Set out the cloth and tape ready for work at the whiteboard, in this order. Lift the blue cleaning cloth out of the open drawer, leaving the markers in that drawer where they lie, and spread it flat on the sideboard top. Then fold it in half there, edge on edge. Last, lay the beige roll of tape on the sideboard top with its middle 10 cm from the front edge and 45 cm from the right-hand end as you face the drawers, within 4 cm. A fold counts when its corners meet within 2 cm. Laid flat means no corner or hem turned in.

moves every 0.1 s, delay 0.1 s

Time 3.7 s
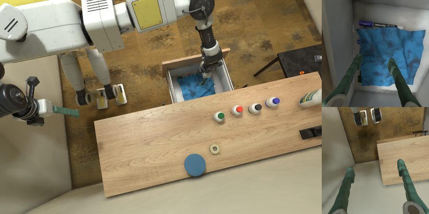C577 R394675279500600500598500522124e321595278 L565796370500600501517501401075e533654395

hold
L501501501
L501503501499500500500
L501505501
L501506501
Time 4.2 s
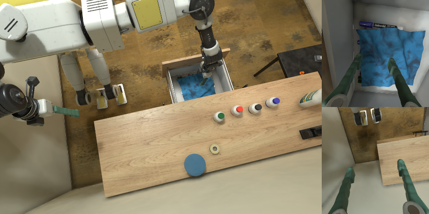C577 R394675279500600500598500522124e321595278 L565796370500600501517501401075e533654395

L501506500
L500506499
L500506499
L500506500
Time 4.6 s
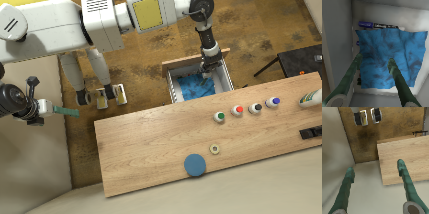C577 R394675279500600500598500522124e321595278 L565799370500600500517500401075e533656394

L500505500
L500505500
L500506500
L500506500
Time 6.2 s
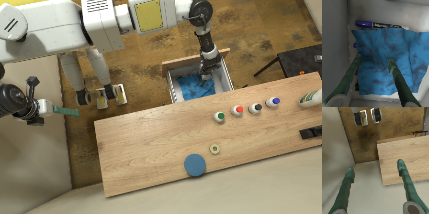C577 R394675279500600500598500522124e321595278 L565805370500600501517501401075e533663394

hold
hold
hold
hold
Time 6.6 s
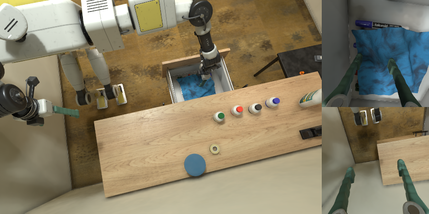C577 R394675279500600500598500522124e321595278 L565805370500600501517501401075e533663394

L499502500
L499504500500500501490
L500504497500500501490
L501503495500500500490
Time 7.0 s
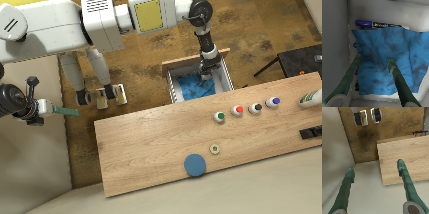C577 R394675279500600500598500522124e321595278 L565806370500600501517501401075e533663394

L501503493
L501503490498500500490
L501503489498500500490
L501504489498500500490
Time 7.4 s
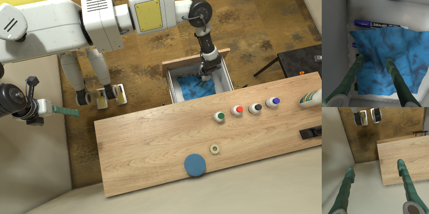C577 R394674279500600500598500522124e321595278 L566806369500600502517502401060e533664393

L501504490499500500490
L501504490499500500490
L501503492499500500490
L501502493499500500490
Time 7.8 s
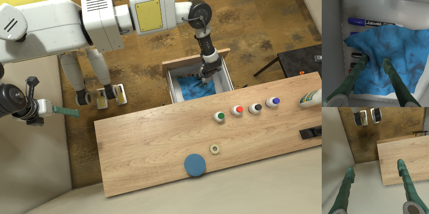C577 R394675279500600500598500522124e321595278 L566806365500600502517502402038e533667393

L501502494499500500490
L501501494499500500490
L501501493500500500490
L501501493500500500490
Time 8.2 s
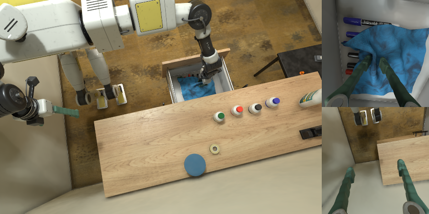C577 R394675279500600500598500522124e321595278 L566806363500600501517501401021e533667392

L501501495500500500492
L501500499500500500495
hold
hold
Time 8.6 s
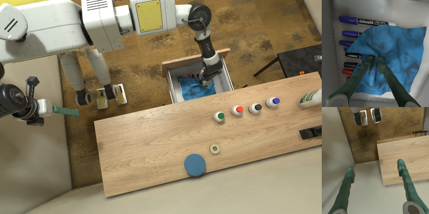C577 R394675279500600500598500522124e321595278 L567807361499600501517501401005e533669392

hold
hold
L500491500500500500490
L500482499
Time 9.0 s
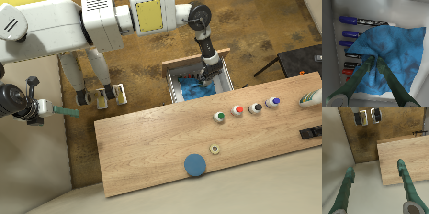C577 R394675279500600500598500522124e321595278 L567806361499600501517501402005e533669392

L501475498
L500473498
L500472498
L500473497
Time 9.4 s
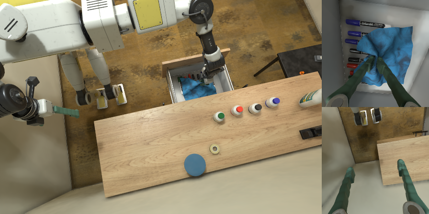C577 R394675279500600500598500522124e321595278 L567795360500600500517500402004e533660393

L501473497
L501475498
L501484499
hold
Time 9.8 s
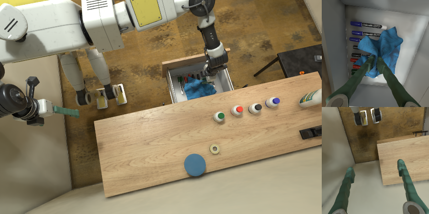C577 R394675279500600500598500522124e321595278 L567784359500600500517500402004e532651395

hold
hold
hold
L499500500
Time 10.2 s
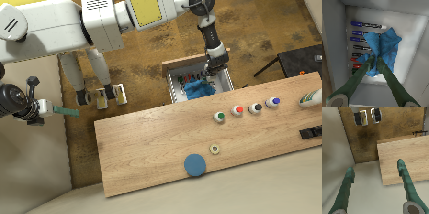C577 R394675279500600500598500522124e321595278 L567784359499600500517500402004e532650395

hold
L500500500
hold
hold
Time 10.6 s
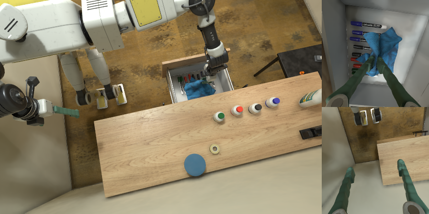C577 R394675279500600500598500522124e321595278 L567784359500600500517501402004e532650395

hold
hold
hold
hold
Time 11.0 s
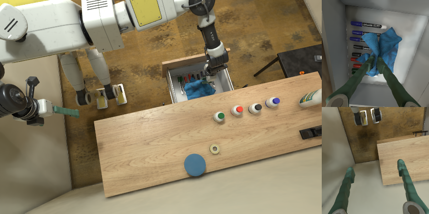C577 R394675279500600500598500522124e321595278 L567784359500600500517501402004e532650395

hold
hold
hold
hold
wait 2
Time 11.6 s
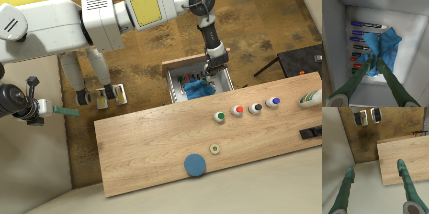C577 R394675279500600500598500522124e321595278 L567784359500600500517501402004e532650395

hold
hold
hold
hold
hold
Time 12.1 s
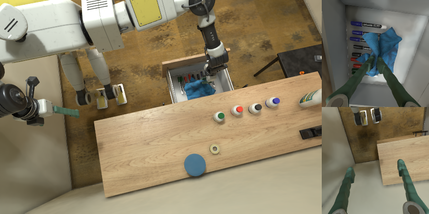C577 R394675279500600500598500522124e321595278 L567784359500600500517501402004e532650395

hold
hold
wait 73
R500503499500504499497e495498500 L500483499
R500506497500508497492e490497499 L499465498501499500500
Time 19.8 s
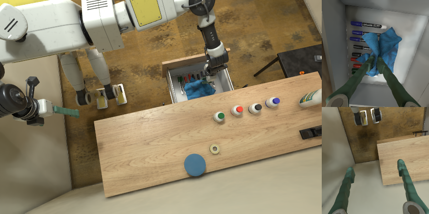C577 R394675279500600500598500522124e321595278 L567784359500600500517501402004e532650395

R499509496500511495500e486499496 L499452498501497500500
R499511495500514495488e484502493 L498448499
R500512495500515494500e485507489 L499446498501497501500e488467509
R501512495500515494495 L499446498501497501500e487468509
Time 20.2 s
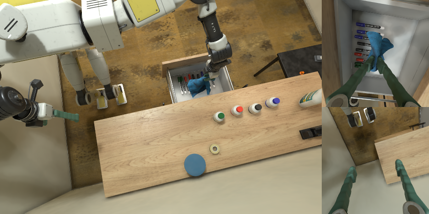C577 R394678278505600499600495506111e316594276 L567766359500600501520501402004e529636397

R500512494500516494500 L499446498501497501500e487469506
R500512494500516494495 L498446498501497501500e486469504
R500513494500516494500 L498446497501497501500e486472503
R500513495500516494495 L497447497501498501500
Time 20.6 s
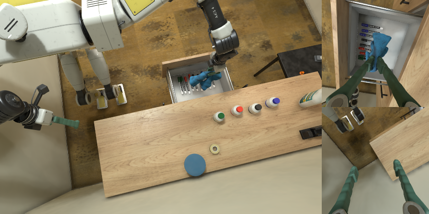C577 R394684275513599497598486483101e311599270 L566742358500600502524502403004e523622401

R500512495499516494500 L495450496501498501500
R500512494499515494495 L492453494501497501500
R500512494500515494500 L488457490501497501500
R500513494500516495495 L483460487501496501500
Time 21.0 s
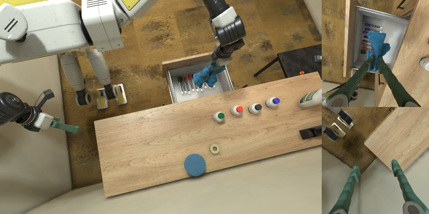C577 R394689273521597492589478460091e307604266 L564720356500600503528503404004e516610402

R500513494500516495500 L479464484500492503500
R499513494500516494495 L476467482498489504500
R500512494500516494500 L471471480498487505500
R500512495500515494496 L467474477497486505500
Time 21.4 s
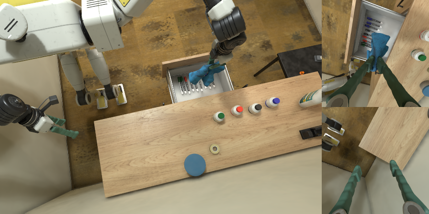C577 R394695270526596487575471440081e304609262 L555704349497600502537503407004e511603401

R501513496502515494500 L464477473497485506500
R502513497504515494495 L461480471497485506500
R503513498505515494500 L459483470497486506500
R503512499506514494496e496511494 L457484469497486506500e500501502
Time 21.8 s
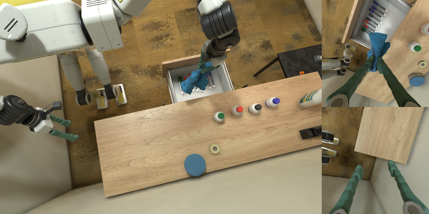C577 R395700269531594483557468424072e303614259 L540694338491600497556502417004e509601403

R503512499506514494500 L457484469497486506500e495494499
R503513499506514494496 L458484469497486506500e496495499
R503513499506514494500 L458486467497485506500
R504512498506514494495 L459488466496485506500
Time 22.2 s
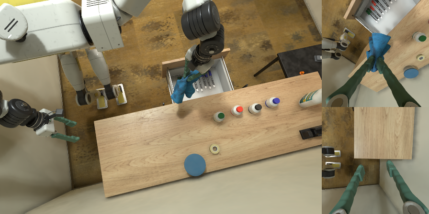C577 R396706268535592484536471411064e302620256 L522687325485598491571504430004e507599403

R504513498506515493500 L459491466496486506500
R503513499506515493496 L460493465497487505500
R503513499506514494500 L460495463497489505500
R503513499506514494496 L460496462497490506500
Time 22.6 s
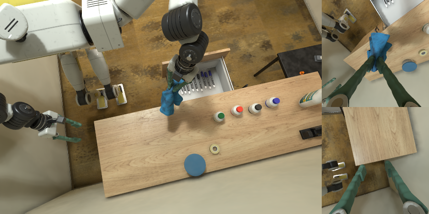C577 R398711268541590484513477403055e300627253 L504682311482597483584507446004e511602399

R503513498506514494500 L461499462497490506500
R503513498506514494495 L462501461497490506500
R503512499506514493500 L461503460497490506500
R503512499506514493497e498512497 L461504459497490506500
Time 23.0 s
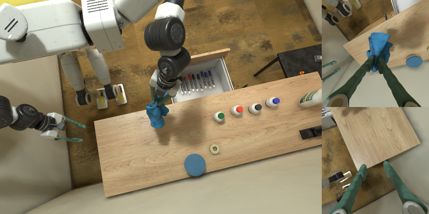C577 R399717267545588483490486401045e299634251 L487682295478595478590511458004e513602388

R503512498505514494500 L462504459497490506500
R503511498505513494500 L462504459496490506500
R503509499504511495500 L463504459496490505500
R501507499503508497500 L462504459497490505500
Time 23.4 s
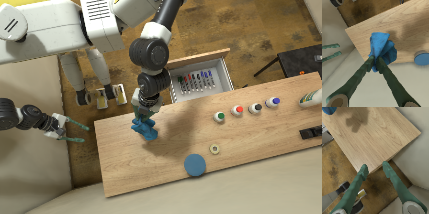C577 R400722266549585481469496405042e299639249 L471683278475593472594517471004e512599373

R501504500502504498500 L462504459497490506500
R500501500501501499497 L462505459497490506500e498508457
L462504459497490506500e503518453
L463504459497490505500e501521452
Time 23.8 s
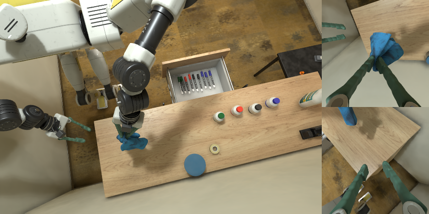C577 R401724266551584479462500408042e299642249 L454685261474590466596522484004e507597355

L464504460497491505500e497522453
L466504462497491505500e494522455
L472503469497492504500e494519464
L479503478498494503500e495515474
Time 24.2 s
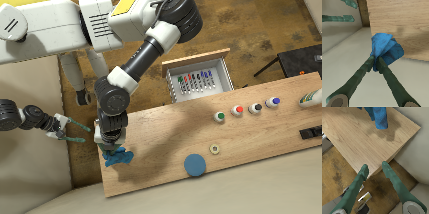C577 R401724266551584480462500407039e299641249 L438687244473587460596528496004e505605334

L489501488e498509486
R500500501 L497500496499499501500
hold
hold
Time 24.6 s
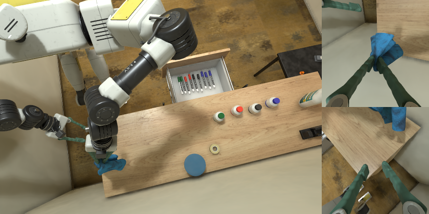C577 R401724266551584480462500407039e298641249 L433688238472586457595531501004e504609327

hold
hold
hold
hold
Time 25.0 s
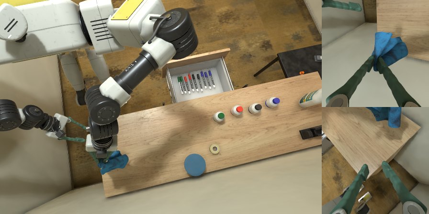C577 R401724266551584480462500407039e298642249 L433688238472586457595531501004e504610327

hold
hold
hold
hold
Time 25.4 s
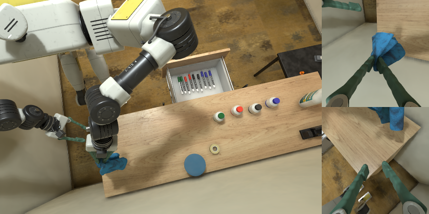C577 R401724266551584480462500407039e298642249 L433688238472586457595531501004e504610327

hold
hold
hold
hold
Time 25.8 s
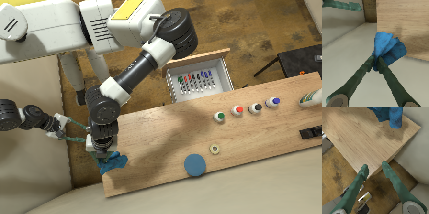C577 R401724266551584480462500407039e298642249 L433688238472586457595531501004e504610327

hold
hold
hold
hold
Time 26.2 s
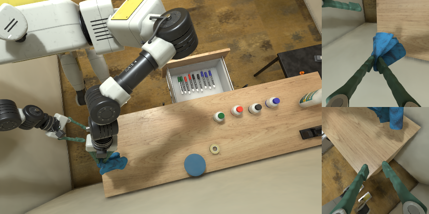C577 R401724266551584480462500407039e298642249 L433688238472586457595531501004e504610327

hold
hold
hold
hold
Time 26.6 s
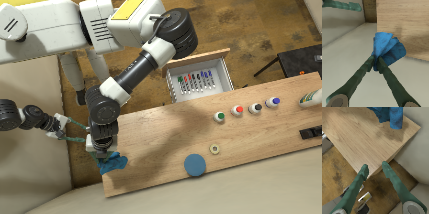C577 R401724266551584480462500407039e298642249 L433688238472586457595531501004e504610327

hold
hold
hold
hold
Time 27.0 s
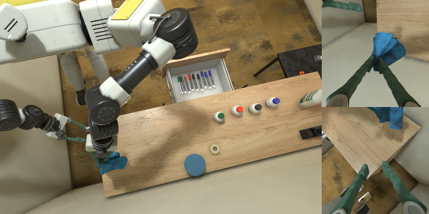C577 R401724266551584480462500407039e298642249 L433688238472586457595531501004e504610327

hold
hold
hold
hold
